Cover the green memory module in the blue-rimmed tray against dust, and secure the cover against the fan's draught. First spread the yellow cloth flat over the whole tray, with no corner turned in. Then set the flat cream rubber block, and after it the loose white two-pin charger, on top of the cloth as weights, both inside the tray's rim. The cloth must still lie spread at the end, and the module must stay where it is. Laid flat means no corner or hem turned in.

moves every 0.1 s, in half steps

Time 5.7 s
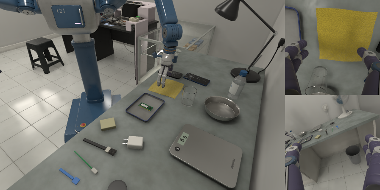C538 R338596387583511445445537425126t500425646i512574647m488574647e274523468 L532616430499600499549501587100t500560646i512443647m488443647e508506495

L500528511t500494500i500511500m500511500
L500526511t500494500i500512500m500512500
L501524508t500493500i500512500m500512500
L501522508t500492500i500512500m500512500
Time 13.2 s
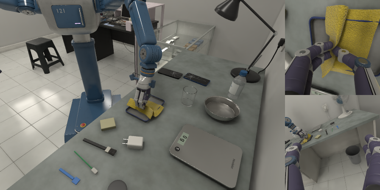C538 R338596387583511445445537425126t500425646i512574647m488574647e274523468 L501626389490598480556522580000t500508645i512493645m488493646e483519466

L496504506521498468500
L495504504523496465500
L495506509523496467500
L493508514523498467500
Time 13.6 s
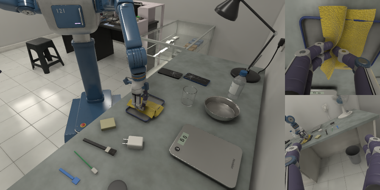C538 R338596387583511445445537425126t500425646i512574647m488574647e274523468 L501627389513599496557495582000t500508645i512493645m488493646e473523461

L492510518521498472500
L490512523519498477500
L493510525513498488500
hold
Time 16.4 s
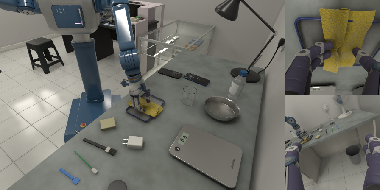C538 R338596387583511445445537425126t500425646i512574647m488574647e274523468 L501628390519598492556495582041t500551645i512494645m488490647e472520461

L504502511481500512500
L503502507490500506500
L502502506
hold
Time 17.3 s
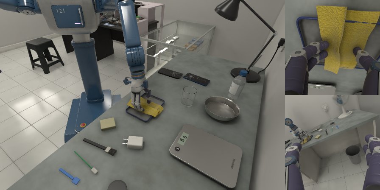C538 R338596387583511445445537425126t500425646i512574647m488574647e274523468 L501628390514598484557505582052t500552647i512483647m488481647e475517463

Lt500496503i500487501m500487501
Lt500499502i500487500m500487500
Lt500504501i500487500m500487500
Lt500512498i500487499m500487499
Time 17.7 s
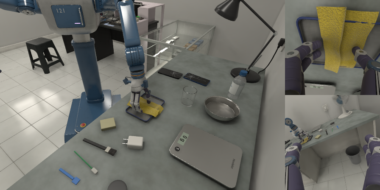C538 R338596387583511445445537425126t500425646i512574647m488574647e274523468 L501627390515598485557505582067t500552650i512468648m488466648e475517463

Lt500518496i500486499m500488499
Lt500523493
Lt500521492
Lt500508498
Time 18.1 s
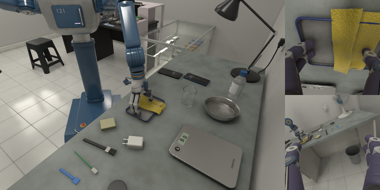C538 R338596387583511445445537425126t500425646i512574647m488574647e274523468 L502628390514598484557505582102t500574643i512455647m488455647e475517463

Lt500499502
Li500498500
Lt500494503i500499500m500501500
Lt500487503i500501500
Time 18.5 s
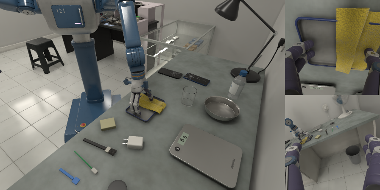C538 R338596387583511445445537425126t500425646i512574647m488574647e274523468 L501628390514598484557505582104t500576644i512454647m488455647e475517463

Lt500489503
Lt500489502
Lt500489502
Lt500489501
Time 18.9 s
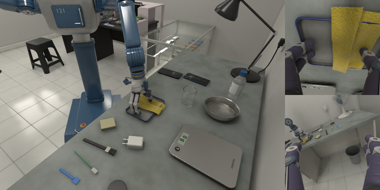C538 R338596387583511445445537425126t500425646i512574647m488574647e274523468 L502628390514598484557505582094t500567646i512455647m488455647e475517463

Lt500489501
Lt500486501
Lt500484501
Lt500482500
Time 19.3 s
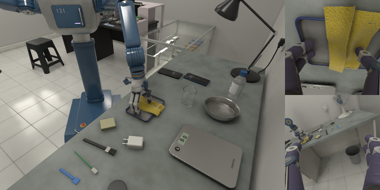C538 R338596387583511445445537425126t500425646i512574647m488574647e274523468 L502628391514598485557505582082t500555647i512455647m488455647e475517463

Lt500482500
Lt500484498
Lt500487497
Lt500493496
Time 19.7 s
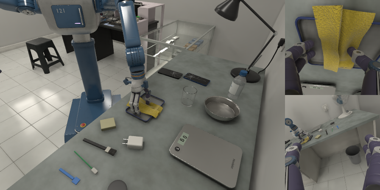C538 R338596387583511445445537425126t500425646i512574647m488574647e274523468 L502628390514598484557505582065t500538645i512455647m488455647e475517463

Lt500501497
Lt500511499
Lt500517501
Lt500511503
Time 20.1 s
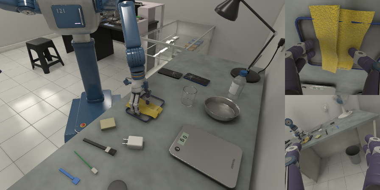C538 R338596387583511445445537425126t500425646i512574647m488574647e274523468 L501628390514598484557506582071t500544643i512455646m488455647e475517463

Lt500507503
Lt500502504
Lt500500503
Lt500496502
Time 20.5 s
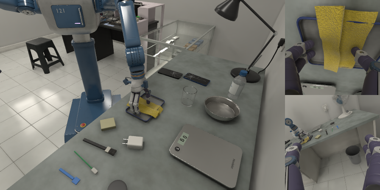C538 R338596387583511445445537425126t500425646i512574647m488574647e274523468 L501628390514598484557505582076t500548647i512455646m488455647e475517463

L503502507t500493498i500509500m500508500
L502494506t500490498i500512500m500512500
L501486504t500491498i500512500m500512500
L502476506500500504500t500489499i500505500m500505500
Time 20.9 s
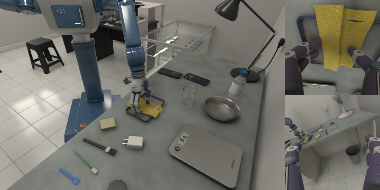C538 R338596387583511445445537425126t500425646i512574647m488574647e274523468 L502627390514598484557505582057t500539646i512465647m488465647e475516464

L503474507503500507500t500495500i500504500m500504500
L506478509506500509500t500495500
L510488513509500511500t500497499i500504499m500504499
L515498516508500514500t500499500i500501500m500501500
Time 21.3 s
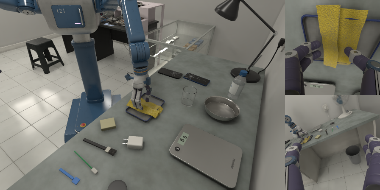C538 R338596387583511445445537425126t500425646i512574647m488574647e274523468 L502623391507599488557506582046t500533645i512469646m488469647e478516465

L516506517507500512500t500499500
L513512516506502510500
L507516512505502507500
L502516510501500504500
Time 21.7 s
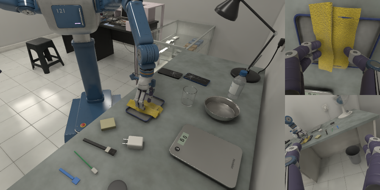C538 R338596387583511445445537425126t500425646i512574647m488574647e274523468 L505626393499600493557507582046t500532645i512469647m488469647e481521465

L499514509
L500510506
L500506506
hold
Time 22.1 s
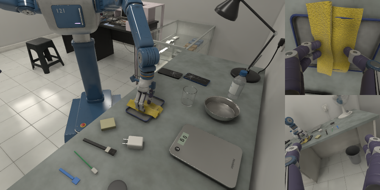C538 R338596387583511445445537425126t500425646i512574647m488574647e274523468 L505628393498600493557507582045t500532645i512469647m488469647e481523464

hold
L501504508504498499500
L499504509
L499504509502500499500
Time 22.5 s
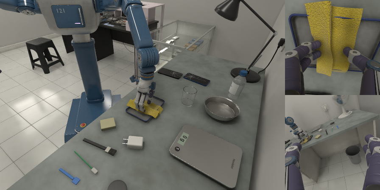C538 R338596387583511445445537425126t500425646i512574647m488574647e274523468 L505628393499600495557505582044t500531645i512469647m488469647e481524464

Lt500502501
hold
hold
L497504510504498499500
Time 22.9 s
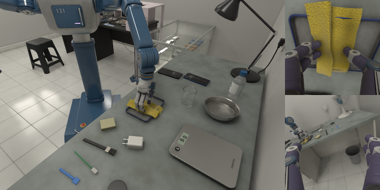C538 R338596387583511445445537425126t500425646i512574647m488574647e274523468 L505628393499600495557505582044t500531645i512469647m488469647e481524464

L497506510505498496500t500503501
hold
L498506512502500499500
hold
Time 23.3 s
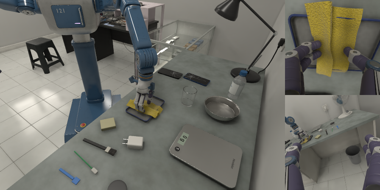C538 R338596387583511445445537425126t500425646i512574647m488574647e274523468 L504628393501600497557502582045t500532646i512470646m488469647e480525463

hold
Lt500501500i500493500m500493500
L499506513
hold
hold
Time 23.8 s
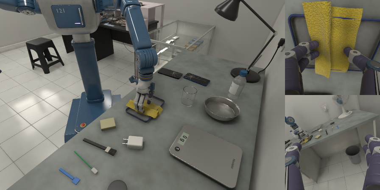C538 R338596387583511445445537425126t500425646i512574647m488574647e274523468 L504628393501600497557502582051t500532645i512464646m488463647e480525463

hold
Lt500501500
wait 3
Li500483500m500482500
Li500482500
Li500484499m500483499
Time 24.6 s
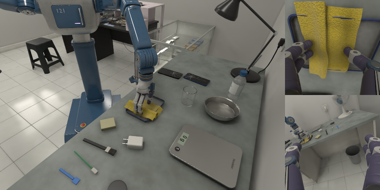C538 R338596387583511445445537425126t500425646i512574647m488574647e274523468 L505628393501600497557502582063t500532645i512452647m488451647e480525463

Li500489499m500488499
Li500492500m500491500
Li500494501m500493500
Li500495501m500496500
Li500496500m500498500
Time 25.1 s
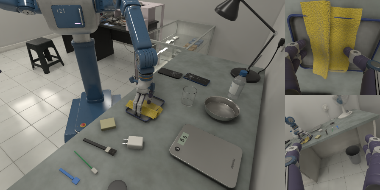C538 R338596387583511445445537425126t500425646i512574647m488574647e274523468 L505628393501600497557502582076t500532645i512438647m488437647e480525463

hold
hold
L498494512t500505501i500506500m500506500
L500484511i500512500m500512500
L499478509i500512500m500512500
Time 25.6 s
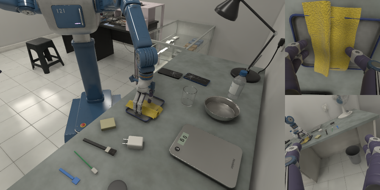C538 R338596387583511445445537425126t500425646i512574647m488574647e274523468 L505627393501600497557502582074t500536646i512444647m488444647e480524463

L498478512t500502500i500512500m500511500
L496482512504500500500t500503500i500512500m500512500
L496488512t500501500i500512500m500512500
L494498513507500501500i500511500m500512500
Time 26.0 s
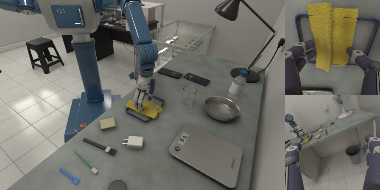C538 R338596387583511445445537425126t500425646i512574647m488574647e274523468 L505623392501600498557501582064t500538646i512456647m488456647e479522463

L493502516507500501500t500495499i500501500m500501500
L492506518t500487497i500507499m500506499
L493512520504498500500t500497500i500503500m500503500
L495516519504498500500t500504501
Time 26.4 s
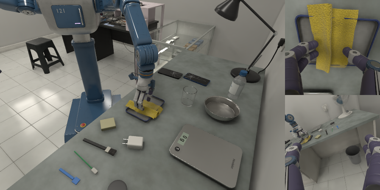C538 R338596387583511445445537425126t500425646i512574647m488574647e274523468 L504624392500600501557499582049t500530644i512463646m488463646e479524463

L495522519
L493524520
L493524520t500502500
L494520522
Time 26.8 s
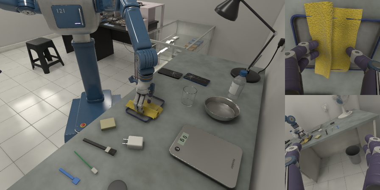C538 R338596387583511445445537425126t500425646i512574647m488574647e274523468 L504628392500600501557499582056t500537646i512464647m488464647e479527462

L494516522
L494512522
L495514524
hold
